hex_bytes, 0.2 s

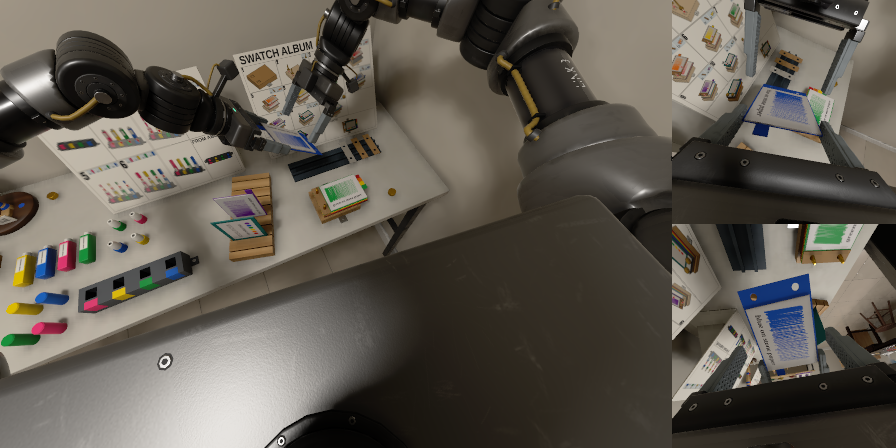R -90 396 463, -52 76 -39, 60 0 -80, 110. L -150 391 417, 56 71 41, 59 0 -80, 99. Base. Head -18 65. Camera 1425, 0 90 43, 100 0 0

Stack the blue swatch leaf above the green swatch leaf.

7F27FE8DB80080080000080080080080080080025F800800800800800
